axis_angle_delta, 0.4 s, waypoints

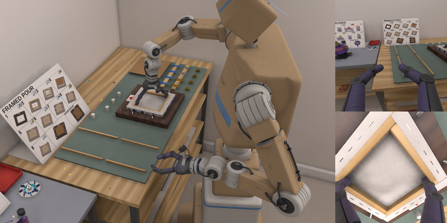R 420 -374 848, 8 -2 -100, 87 49 6, 126, tips 0 -91 130, 0 79 144. L 330 179 969, 91 -33 -27, -34 -94 0, 34, tips 0 25 146, 0 -25 146. Base. Camera 232 1118 1937, 5 -79 -61, -100 -7 1

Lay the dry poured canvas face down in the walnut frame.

right position: 0.0 -0.1 -0.6; rotation: 0.79 0.61 -0.08 0.8; thumb: 0.0 -3.5 -3.5; index: 0.0 5.0 -5.5
left position: 0.0 0.0 0.0; gripper: 3.4; index: 0.0 0.0 0.0
base: 0.0 0.0 0.1
